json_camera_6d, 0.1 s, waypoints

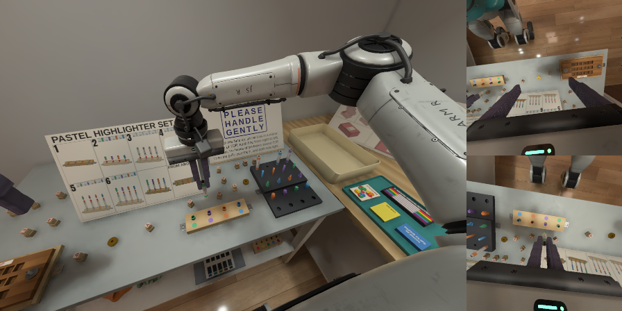R -89 83 462, 0 75 67, -95 21 -23, 12. L -398 91 226, 0 74 67, -94 22 -24, 128. Base. Head -19 42. Camera 1312, 0 -74 -67
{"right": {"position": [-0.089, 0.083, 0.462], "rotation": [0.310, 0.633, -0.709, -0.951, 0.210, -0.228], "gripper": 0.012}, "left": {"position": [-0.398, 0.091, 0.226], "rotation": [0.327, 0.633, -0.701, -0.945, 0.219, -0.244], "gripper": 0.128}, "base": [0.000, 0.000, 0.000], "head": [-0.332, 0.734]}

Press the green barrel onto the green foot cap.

{"right": {"position": [-0.133, 0.127, 0.453], "rotation": [0.309, 0.639, -0.704, -0.951, 0.205, -0.231], "gripper": 0.000}, "left": {"position": [-0.399, 0.092, 0.226], "rotation": [0.328, 0.633, -0.701, -0.945, 0.220, -0.243], "gripper": 0.128}, "base": [0.000, 0.000, 0.001], "head": [-0.329, 0.733]}
